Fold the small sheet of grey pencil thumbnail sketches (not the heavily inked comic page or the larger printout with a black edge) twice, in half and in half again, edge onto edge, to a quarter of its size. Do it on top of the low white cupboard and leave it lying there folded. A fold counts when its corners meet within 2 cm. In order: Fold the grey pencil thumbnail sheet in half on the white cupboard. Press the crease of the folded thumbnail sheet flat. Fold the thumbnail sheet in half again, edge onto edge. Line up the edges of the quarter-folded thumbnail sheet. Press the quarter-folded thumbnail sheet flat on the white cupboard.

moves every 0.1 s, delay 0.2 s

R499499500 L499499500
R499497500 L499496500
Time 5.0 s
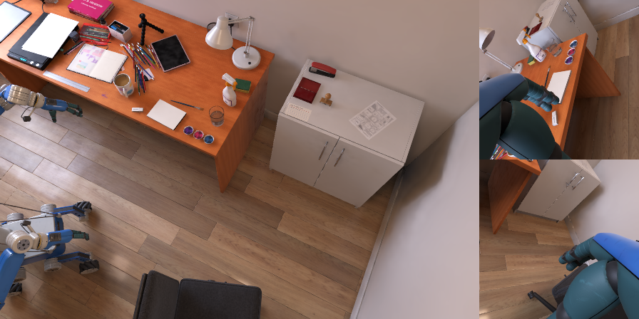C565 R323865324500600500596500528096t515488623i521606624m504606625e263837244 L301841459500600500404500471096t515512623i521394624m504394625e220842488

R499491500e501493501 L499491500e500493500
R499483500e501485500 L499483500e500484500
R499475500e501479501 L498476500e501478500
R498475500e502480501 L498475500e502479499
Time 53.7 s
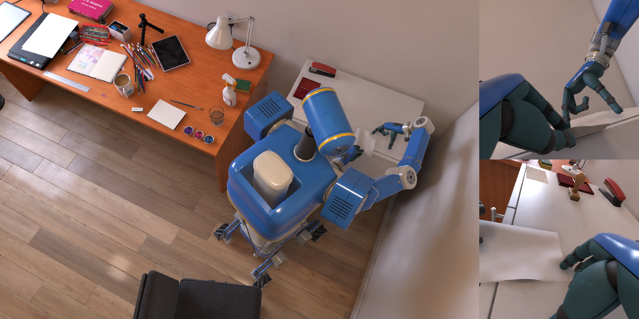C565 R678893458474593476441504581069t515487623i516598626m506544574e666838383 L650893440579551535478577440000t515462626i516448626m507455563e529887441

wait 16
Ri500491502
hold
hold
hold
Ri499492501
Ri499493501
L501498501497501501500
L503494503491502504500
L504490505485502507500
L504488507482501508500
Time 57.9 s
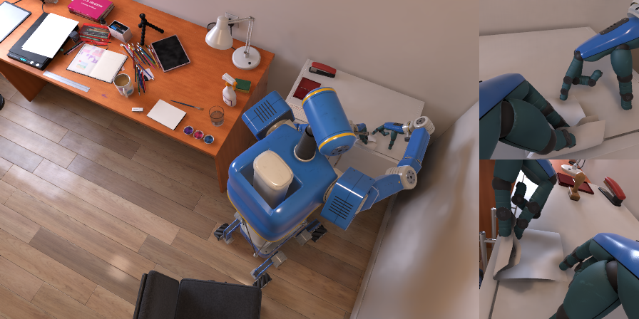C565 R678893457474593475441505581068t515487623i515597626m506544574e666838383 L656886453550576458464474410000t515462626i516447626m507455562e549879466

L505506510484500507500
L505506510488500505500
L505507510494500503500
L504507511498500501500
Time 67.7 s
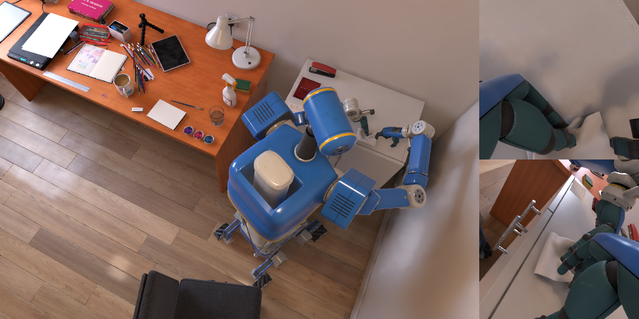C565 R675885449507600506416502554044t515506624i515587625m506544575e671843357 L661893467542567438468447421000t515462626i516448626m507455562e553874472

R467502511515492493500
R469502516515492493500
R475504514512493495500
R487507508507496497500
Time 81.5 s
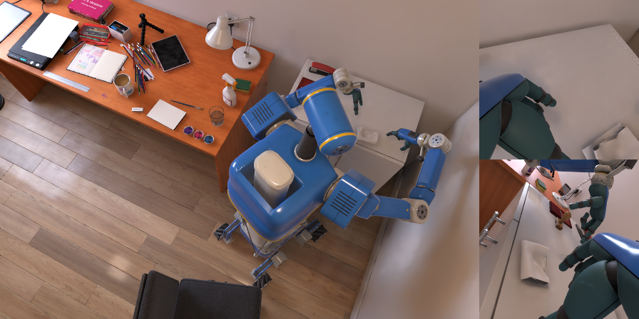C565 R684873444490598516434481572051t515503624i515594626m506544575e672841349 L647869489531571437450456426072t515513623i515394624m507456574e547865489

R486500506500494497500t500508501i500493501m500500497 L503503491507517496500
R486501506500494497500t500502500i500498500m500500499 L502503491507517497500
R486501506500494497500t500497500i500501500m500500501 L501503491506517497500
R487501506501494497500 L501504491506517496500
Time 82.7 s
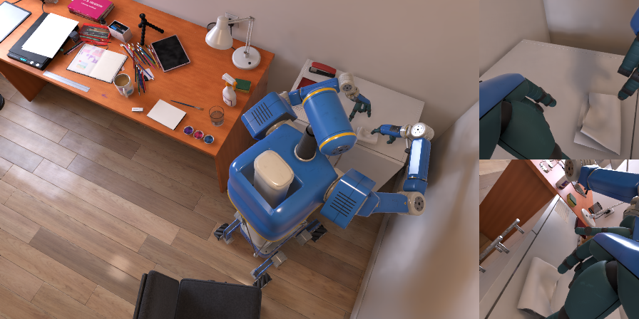C565 R669876452498599515415490552049t516503625i515590626m506544574e671843358 L648876479500586450406483472072t515513623i515394624m507456574e548861493

R490505508500494497500 L499506493507517496500
R490505508501494497500e500498511 L499507493507517496500
R490506508501494497500 L498507494507517496500
R490507508500494497500 L499507494507517496500
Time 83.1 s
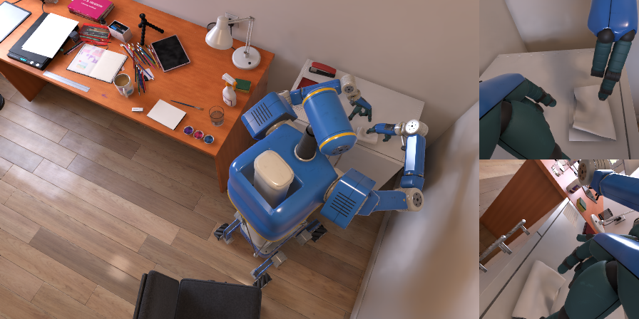C565 R665879455501599515411494545049t516503625i515590626m506544574e670843362 L648880477493591459401489494072t515513623i515394624m507456574e549860493

R491507508500494497500 L499508495506515497500
R492507508500494497500 L499508496505513498500
R493508508500494497500 L498508497
R493507508500494497500 L499508498501503499500
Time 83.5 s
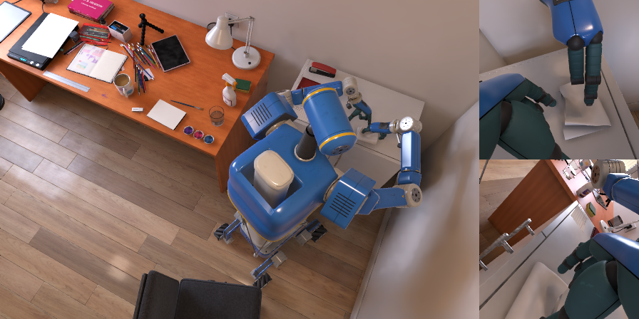C565 R662883459504599516407497537049t516503625i515590626m506544574e669843366 L648884475489595469401493515072t515513623i515394624m507456574e551859494

R495504505 L499505499
hold
R499499499
hold
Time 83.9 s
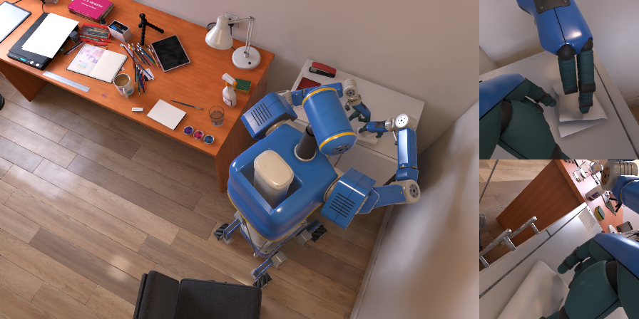C565 R660885461505599516405500532049t516503625i515590626m506544574e668843370 L648886475488595470402493517072t515513623i515394624m507456574e550860493

hold
R499500500 L500506501
R500502501 L500512502
R500504501 L499515501
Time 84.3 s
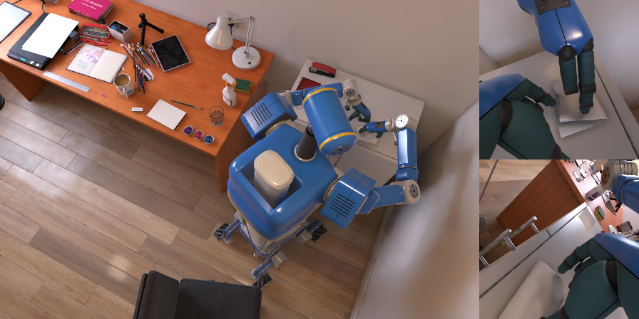C565 R660886461505599516405500532049t516503625i515590626m506544574e668843369 L648888475489595471402493517072t515513623i515394624m507456574e550860493

R500505501 L499512500
R499506500 L500509499
R499506499 L500507499
R499508499 L500504500
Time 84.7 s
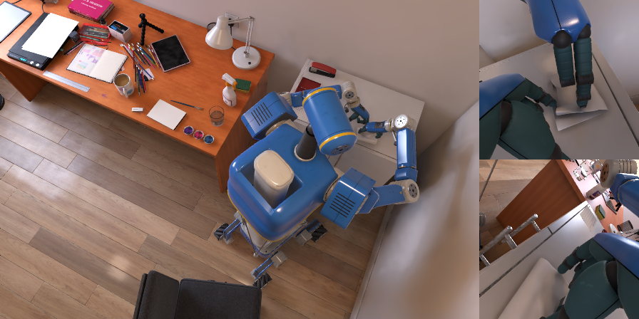C565 R660888462505599516405500532049t516503625i515590626m506544574e667844370 L648893476488595470402493517072t515513623i515394624m507456574e549861492

R500510499
R500512499
R500512499t500502500i500498500
R499507497t500506500i500494500m500500497
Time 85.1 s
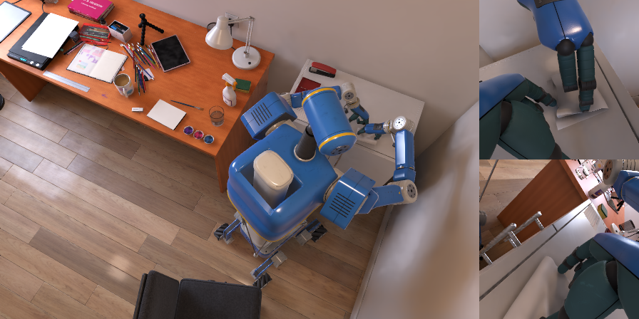C565 R660893461505599516405500532049t515503625i515590626m506544574e666846370 L648893476489595470402495517072t515513623i516394624m507456574e549862491

R498503495t500508500i500492500
R498502494m500500497
R498502493500500500500t502506500i501495500m500500497
R498502492t502504500i501497500m500500497
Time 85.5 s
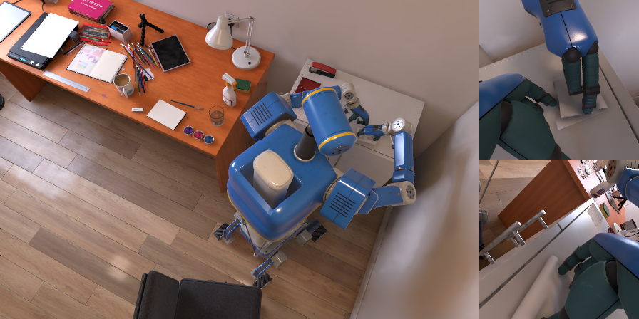C565 R660893460506598516405500532045t513505624i514587625m506544571e666847369 L648893476490595470402495517072t515513623i516394624m507456574e549862491

R498502492m500500497
R498502494i501498500m500500499 Li498501500
R499502496t503502500m500500501
Ri501498500m500500502
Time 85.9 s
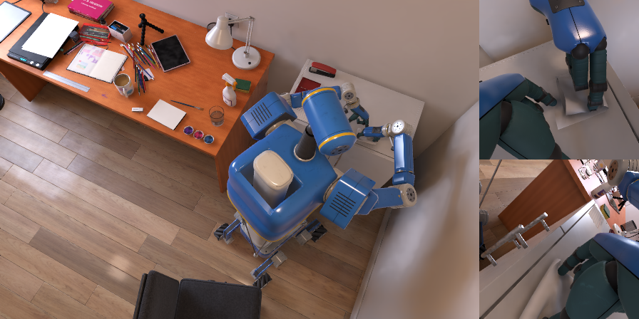C565 R659893458506598517405500532044t512507624i514587625m506544568e666847366 L648893475490595470402495517073t515513623i516394624m507456574e549862491

Rm500500503
hold
Rm500500502
Rt503501500i501498500
Rm500500501
Li498502500
Rm500500501
hold
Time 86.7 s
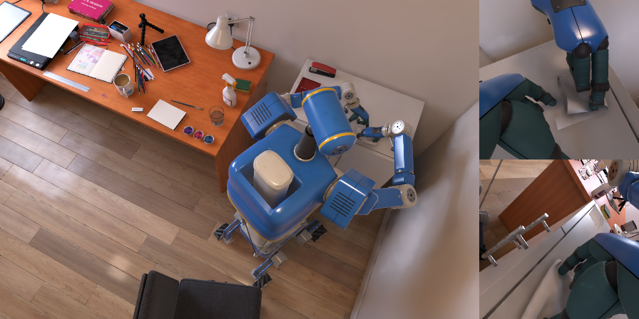C565 R659893458506598517405500532044t513506624i514587625m506544572e666847366 L648893475489595470402495518073t515513623i516394623m507456574e549862491

hold
Li498503501
hold
Li498504501
Li498505501
Li498506501
Li498507501
Li499508502
Li499509502
Li499511503
Li500511503
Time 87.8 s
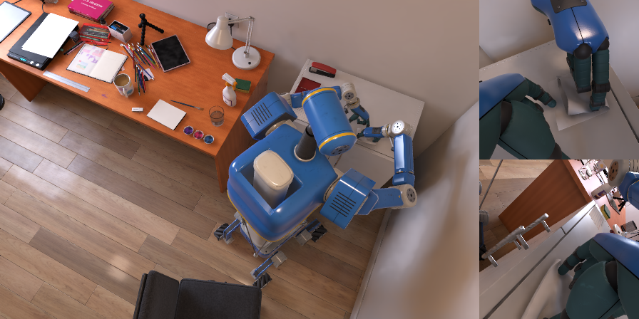C565 R659893458506598517405500532044t513506624i515588625m506544573e666847366 L649893475490595470402495518071t515513623i515397624m507456574e550862491

Li500512503
hold
Li500510502
hold
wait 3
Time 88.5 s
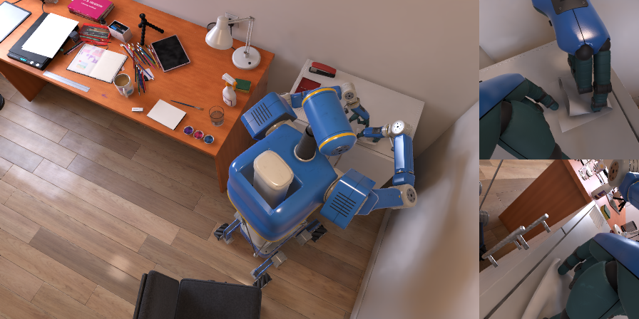C565 R659893458506598517405500532044t513506624i515588625m506544573e666847366 L649893475490595470402495517069t515513623i516402626m507456574e550862491

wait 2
R501501501
R502500504
R502498505
R501496505
R501492504t500502500 L498501500
R501487504 L497499500
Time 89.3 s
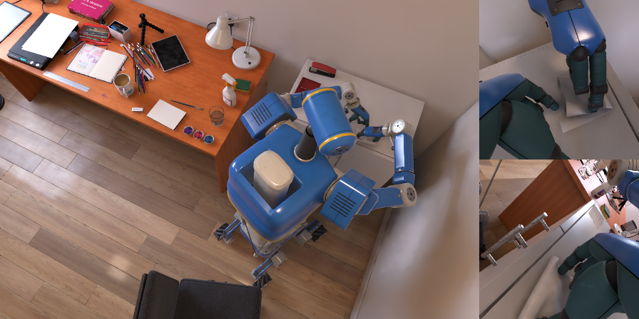C565 R660893459506598516405500532044t515506624i515587625m506544573e666847368 L649893475490595470402495517068t515513623i516403626m507456574e549862491

R500482502t500502500i500499500 L498496501
R501478500 L499492502
R509476495500506503500t500496501i500504501m500500501 L500487503i499500500
R517475490500512506500t500486501i500511501 L499483503i500489498
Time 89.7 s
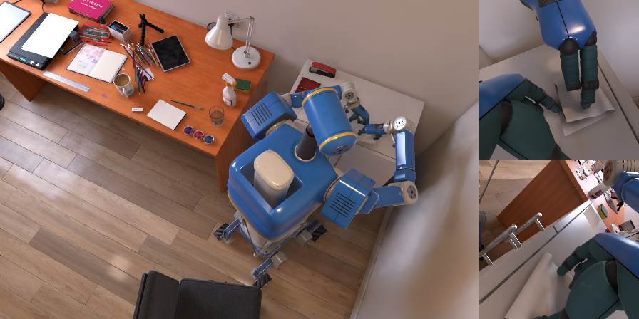C565 R660887461506599516405500532041t515509624i515585625m506544573e668844369 L649892476489595470402494517065t515513623i515409627m507456574e550861492

R524478485500515508500t501483500i500518499m500500501 L498482503i500486497
R527482484500516508500t500485498i500513499 L498483502
R530486484500516508500t500492498i500508498 L496484503i500495498
R530489484500516508500 L494485504
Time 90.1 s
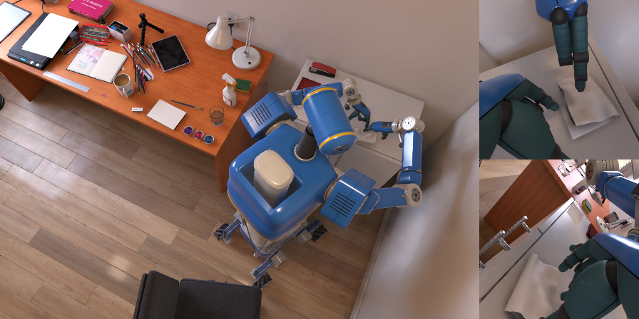C565 R668879457500599515412493547064t515493625i515601625m506544574e670842363 L648886477489595471402494517071t515513623i515398625m507456574e551859494

R531493483499516508500e504495484 L492485505
R531495482499516508500 L490486505
R531496482500515507500 L489487505
R529498484500514507500 L489489505
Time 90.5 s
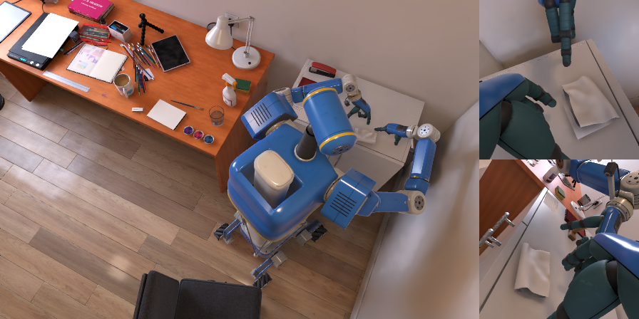C565 R680876451492599515426484566072t515488623i515606624m506544574e672841356 L646880479489595471402493517072t515513623i515395623m507456574e549857496

R519499489500510504500 L492493503
hold
hold
hold
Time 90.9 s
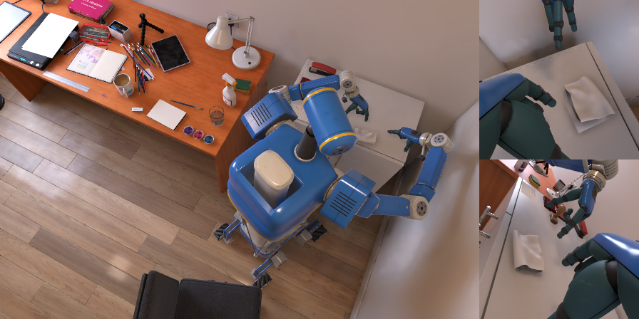C565 R690875446487598517440479577072t515488623i515606624m506544574e672841352 L643877480489595471402493517072t515513623i515395623m507456574e547857497

hold
hold
R498498500
hold
hold
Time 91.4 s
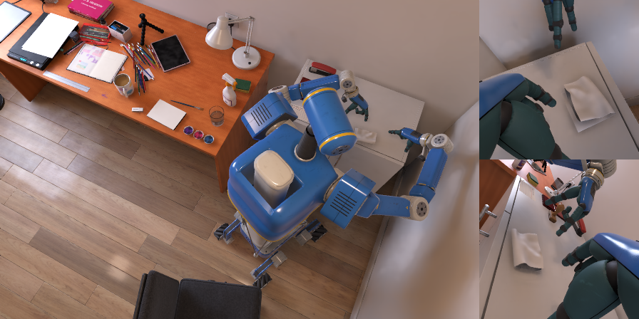C565 R690875446487598517440479577072t515488623i515606624m506544574e672841352 L643877481488595471402493517072t515513623i515395623m507456574e547856497

R499499500
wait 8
Ri501500500m500500503
Ri503500500m499501518
Ri505501500m498520540
Ri505501500m498550545
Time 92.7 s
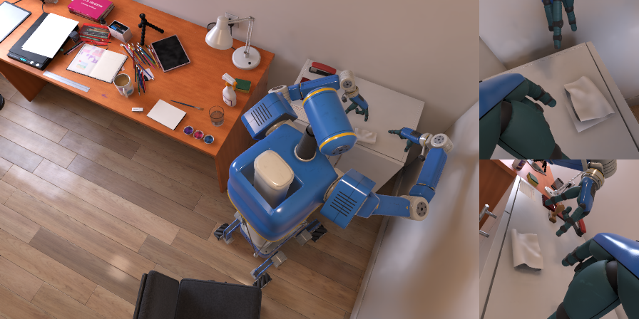C565 R690875446487598517440479577072t515488623i516605624m506543576e672841352 L643877481488595470402493517072t515513623i515395623m507456574e547856497

Rm499559530
Rm500543510
hold
Rm500506499
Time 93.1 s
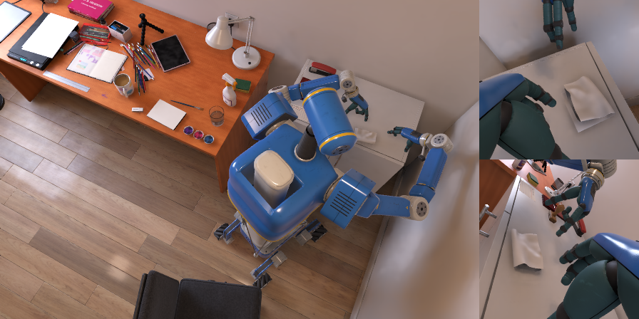C565 R690875446487598517440479577096t515488623i521606624m504600626e672841352 L643877481488595470402493517072t515513623i515395623m507456574e547856497

hold
hold
hold
R492500501494496501500 L506502492
R485502502489493501500 L512506486500501500500
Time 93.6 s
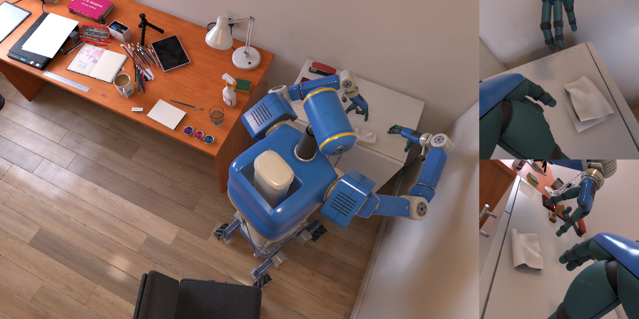C565 R690875446487598517440479577096t515488623i521606624m504606625e672841352 L643877481488595470402493517072t515513623i515395623m507456574e547856497

R482505503486491500500 L513513485
R483508503486492500500 L509518490500501500500
R484511505486492501500 L505522493500501500500
R486513506486491501500 L502523497
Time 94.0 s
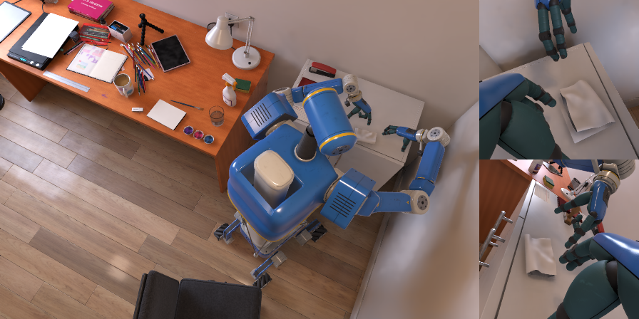C565 R684878446486599498432492573096t515488623i521606624m504606625e673838360 L647882476488595470402493518072t515513623i515395623m507456574e551858495

R489515506486491500500 L500520498
R491515506487492500500 L499516499
R494513504492495500500 L500512500
R497510502497498500500 L500509500
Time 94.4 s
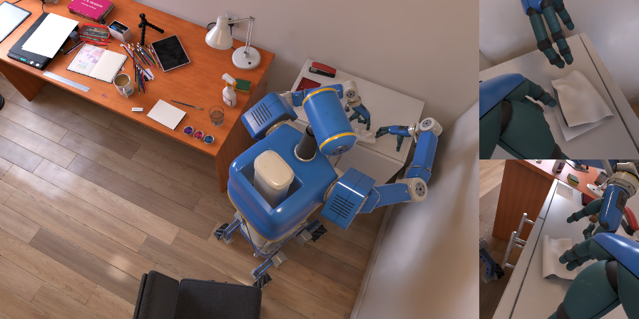C565 R679884448487597477423505564096t515488623i521606624m504606625e671835373 L648891475487595471402493519072t515513623i515395623m507456574e550861492

R500508501
R501506503
R501506505
R501506505
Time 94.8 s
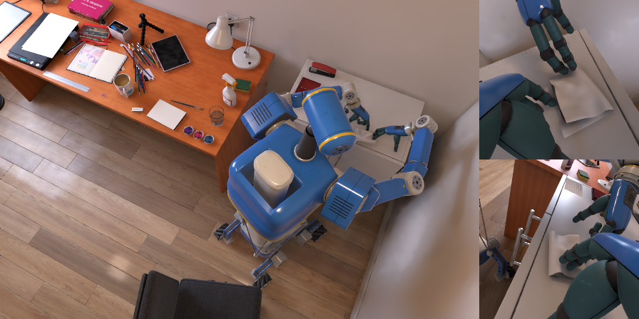C565 R679888449487596474422507563096t515488623i521606624m504606625e670836377 L648893475488595471402494519072t515513623i515395623m507456574e550862492

R501507504 L499501500i501500500
R501508502
R499506498
R498502495
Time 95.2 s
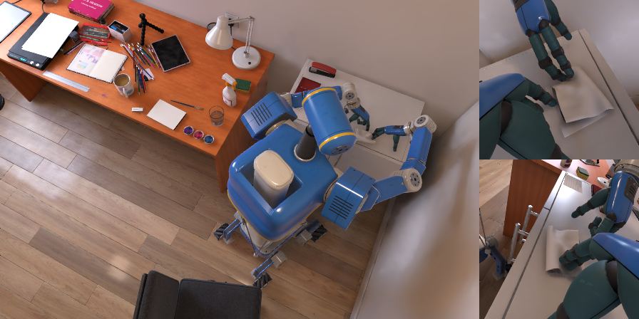C565 R680892451487596475422506563096t515488623i521606624m505606625e668836380 L649893475489595471402494519072t515513623i516394623m507456574e550862492

R498501492 Li500502501
R497501492 Li500504501
R498501492m500499501 Li499506502
R498501492m500498501 Li499507502
